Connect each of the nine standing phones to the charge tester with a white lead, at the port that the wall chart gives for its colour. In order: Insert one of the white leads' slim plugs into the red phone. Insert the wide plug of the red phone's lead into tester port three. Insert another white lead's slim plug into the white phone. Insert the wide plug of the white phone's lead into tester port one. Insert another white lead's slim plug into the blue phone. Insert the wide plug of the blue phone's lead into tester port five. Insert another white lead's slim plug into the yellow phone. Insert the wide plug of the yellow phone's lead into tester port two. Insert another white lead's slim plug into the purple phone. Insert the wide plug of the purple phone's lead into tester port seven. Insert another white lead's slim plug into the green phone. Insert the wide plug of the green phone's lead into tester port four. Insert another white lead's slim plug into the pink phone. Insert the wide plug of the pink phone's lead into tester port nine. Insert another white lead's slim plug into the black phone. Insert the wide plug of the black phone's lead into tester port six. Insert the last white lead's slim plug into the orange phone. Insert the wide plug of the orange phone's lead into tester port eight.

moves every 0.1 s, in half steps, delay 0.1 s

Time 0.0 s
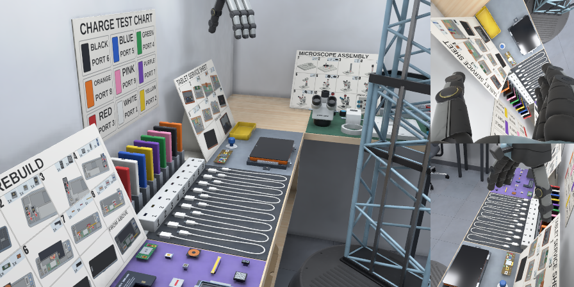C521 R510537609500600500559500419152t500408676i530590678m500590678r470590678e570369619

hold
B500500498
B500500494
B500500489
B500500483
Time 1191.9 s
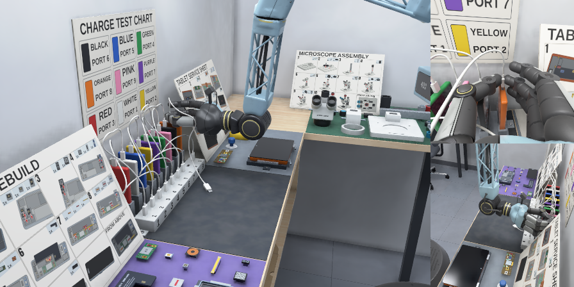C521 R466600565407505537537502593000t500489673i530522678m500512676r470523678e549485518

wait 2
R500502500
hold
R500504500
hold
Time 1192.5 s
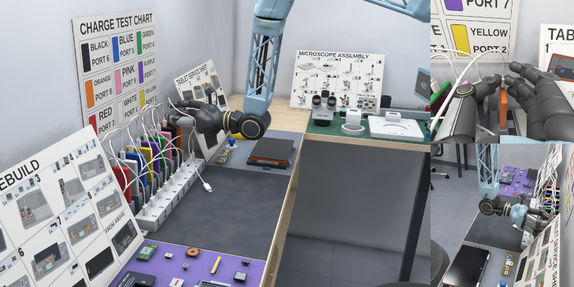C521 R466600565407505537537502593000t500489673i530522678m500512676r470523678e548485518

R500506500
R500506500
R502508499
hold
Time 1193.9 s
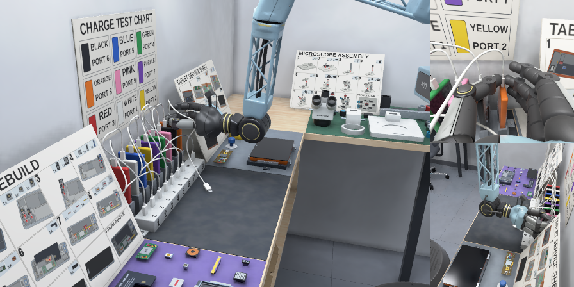C521 R466602565407504537537502593000t500489673i530522678m500512676r470523678e548487518

R500514500
hold
hold
R500506500
R500500500
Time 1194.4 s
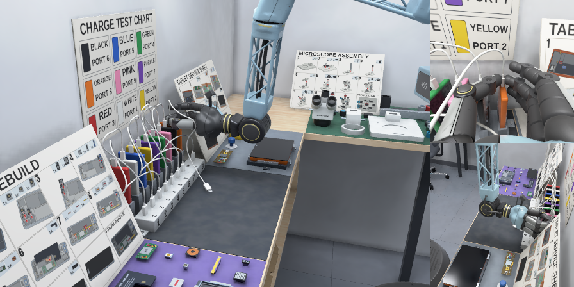C521 R466602565407504537537502593000t500489673i530522678m500512676r470523678e548487518

R500500500
hold
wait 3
Rt500496500m500506499
Rt500495500
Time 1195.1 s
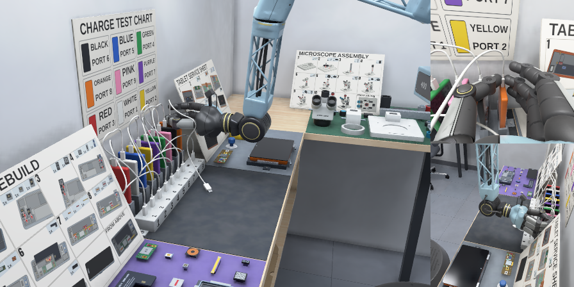C521 R466602565407505537537502593000t500489673i530522678m500512676r470523678e548486518

Rt500493500m500506499
Rt500494500m500507499
Rt500498501m500505501
Rt500501501m500501502
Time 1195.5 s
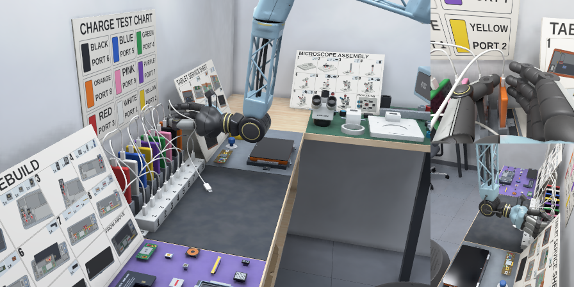C521 R466602565407505537537502593012t500483673i530522678m500518675r470523678e548487518

Rt500503502
Rt500502501
Rt500501501
Rt500500501m500499501
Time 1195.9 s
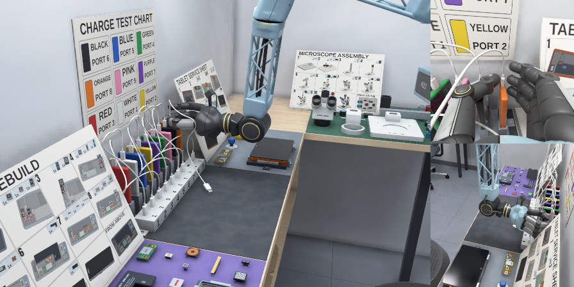C521 R466602565407505537537502593012t500484675i530522678m500520677r470523678e548487518

Rt500499501
hold
R502500499
R510498497e500498491
R520496495
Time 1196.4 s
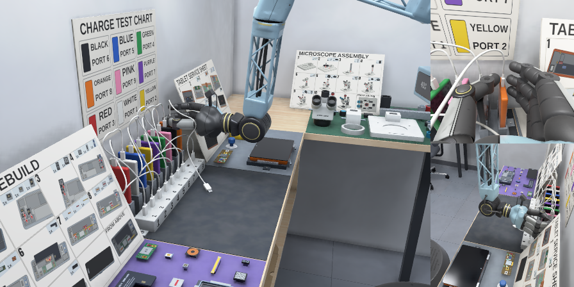C521 R466602565407505537537502593012t500484676i530522678m500519678r470523678e548486518

R534494490
R544494489
R556492485
R559492483
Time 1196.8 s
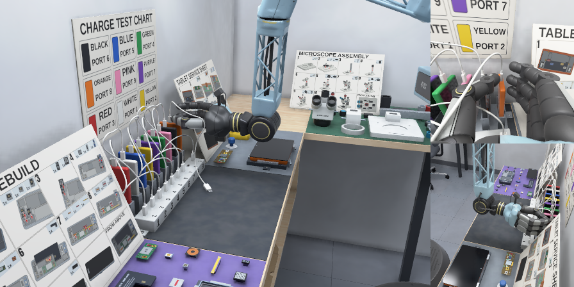C521 R474601562407505537537502593012t500484676i530522678m500519678r470523678e549484517

R537494488
R512498498
hold
R500500500
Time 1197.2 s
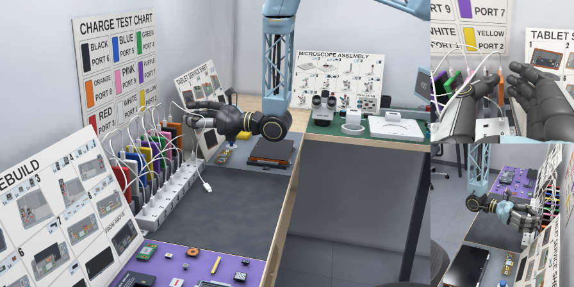C521 R481600560407505537537502593012t500484676i530522678m500519678r470523678e549482517

hold
hold
hold
hold
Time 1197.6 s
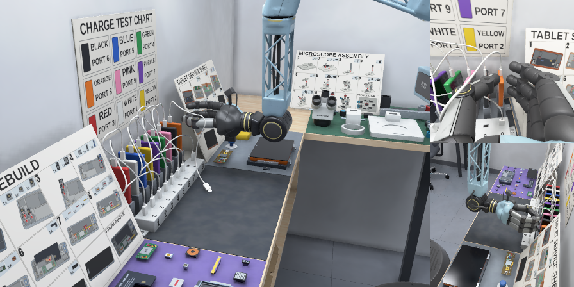C521 R481600560407505537537502593012t500484676i530522678m500519678r470523678e549482517

Re499502489
Re495506471
R500500500e493508456
Re492510449
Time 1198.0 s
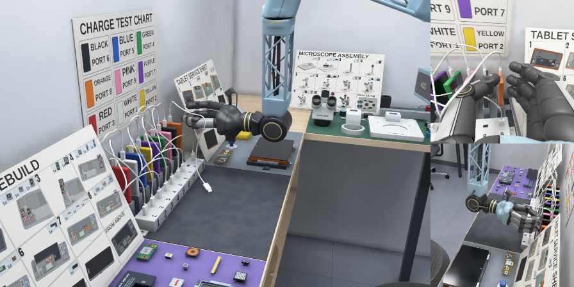C521 R481600560407505537537502593012t500484676i530522678m500519678r470523678e549483514

Re492512445
Re494514444
Re495516446
Re496516447
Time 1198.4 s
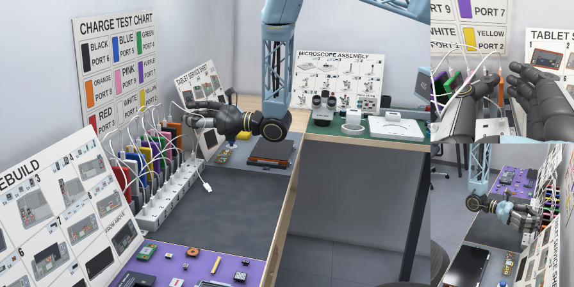C521 R481600560407505537537502593012t500484676i530522678m500519678r470523678e547485503

hold
Re498506485
hold
hold
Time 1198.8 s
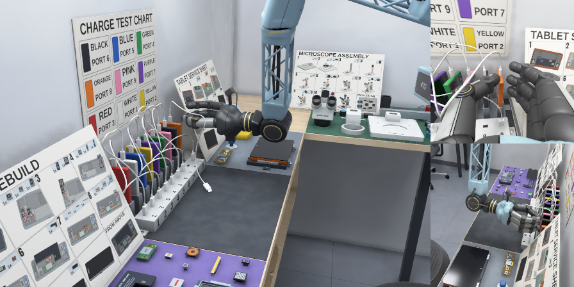C521 R481600561407505537537502593012t500484676i530522678m500519678r470523678e547488496

hold
hold
R539498483499498494500t500496500i500543505r500542505
R577500466498496488500t500492500i500593486m500503500r500593486e512470484
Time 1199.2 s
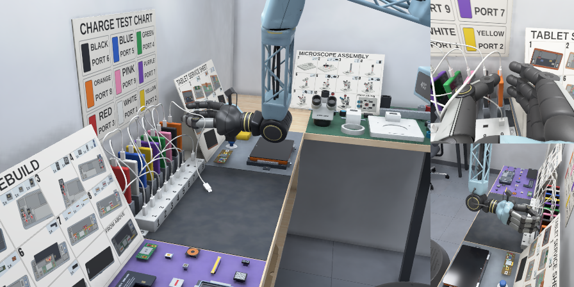C521 R481600560407505537537502593012t500484676i530523678m500519678r470523678e547488496

R591504453496496489500t500491500i500586484m500505500r500586484e510478476
R583512448498496492500t500493500e503496473
R578520442499494494500i500519488r500519488e499510470
R575524437499494494500i500513490r500513491e497518467
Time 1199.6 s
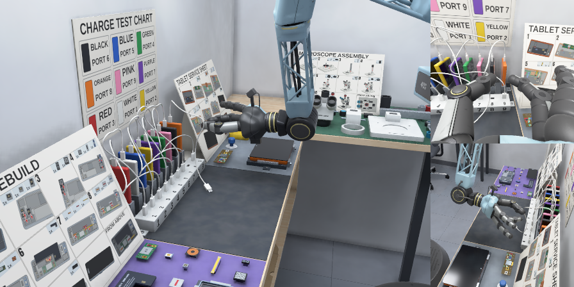C521 R500602550407513534534501594025t500475676i530612666m500523678r470613666e548484491

R571528435498496492500i500510492
R563534432496496489500i500508494r500507494
R552540438494494481500
R539538448491494473500r500503497
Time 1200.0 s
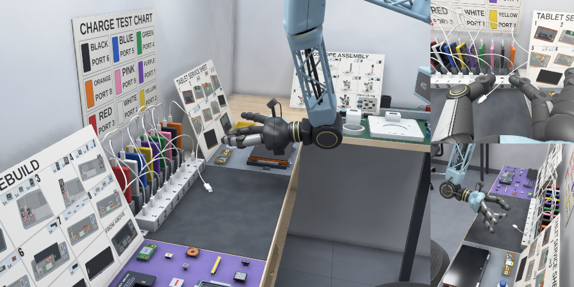C521 R514608536407522531531501595026t500474676i530624657m500524678r470622660e548486484

R526534465490496466500e521452484
R513528479491496464500r500505496e527438494
R503522489491496464500r500505496e530430508
R500518496490498466500e530430517
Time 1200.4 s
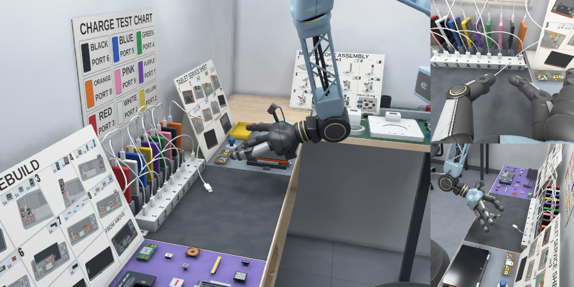C521 R519616529414544525528500596026t500474676i530625657m500524678r470623659e552479481

R499508498494498478500r500501499e521452513
Rr500501499e510478506
R500500500
R500500500499500498500
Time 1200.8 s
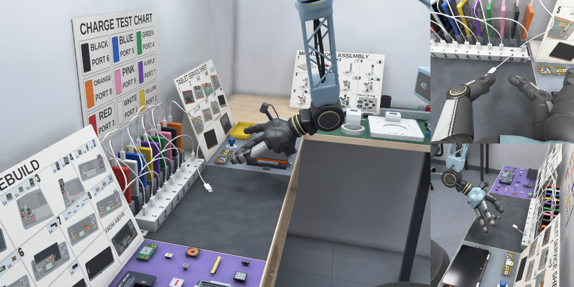C521 R519618528420556523527499596026t500474676i530625657m500524678r470623658e556470483

hold
hold
hold
R489508476
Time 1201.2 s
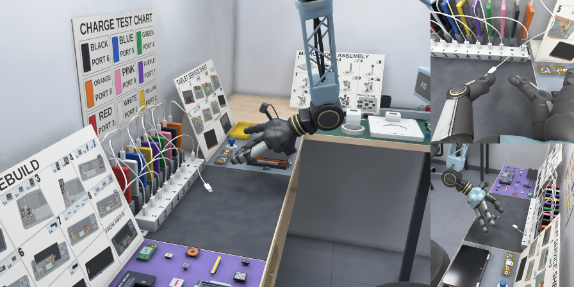C521 R519618528420556523527500596026t500474676i530625657m500524678r470623658e556469483

R477516451
R472520438e504514450
R475518443e505512451
R485510465
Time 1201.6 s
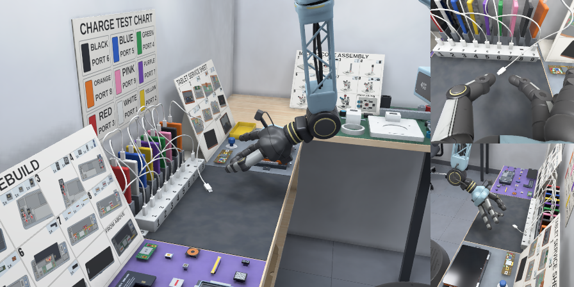C521 R515621518420556522527500596026t500474676i530625657m500524678r470623658e556471477

hold
R500500500
hold
hold
